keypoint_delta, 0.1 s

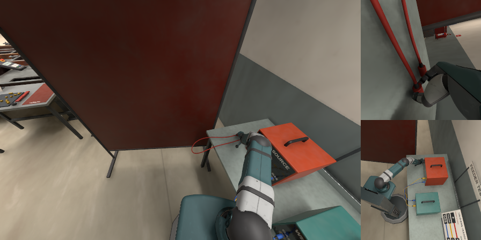R 582 932 633, 59 80 8, -14 0 99, 9, tips 15 30 124, 17 63 125, 6 44 66. Base. Camera 1749, 0 73 68, 100 0 0

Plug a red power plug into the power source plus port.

R499484499498500509500500492t505529488i503470486m500500498 B500500500
